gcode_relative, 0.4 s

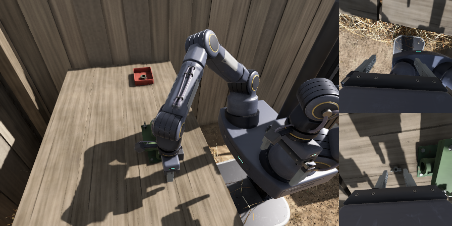R 500 82 40, 0 0 -100, -12 -99 0, 44. L 220 221 173, 0 0 -100, 0 -100 0, 110. Base. Camera 607 440 641, -22 -72 -66, -96 29 0

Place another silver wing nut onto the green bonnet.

T1 G91 G1 X0.2 Y-0.4 Z-18.0 A0.4 B-0.2 C-0.8 S43.7
